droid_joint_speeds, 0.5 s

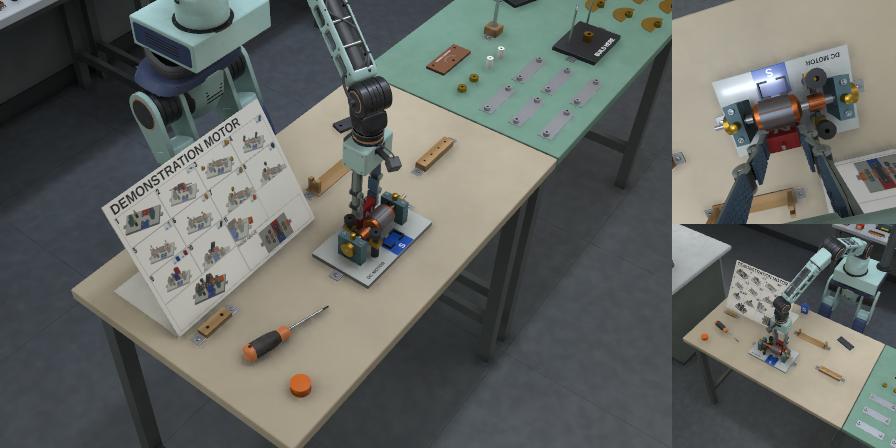R joints 6 58 -13 71 14 52 -22, 629 -141 79, -1 0 -100, 1 -100 0, 43. Torso joints 413. Base. Camera 1375 -1197 1301, -44 56 -71, 79 62 0

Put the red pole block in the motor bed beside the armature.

[0.00, 0.01, 0.00, 0.00, 0.00, 0.00, 0.00, 0.58, 0.000, 0.000, 0.000, 0.000]
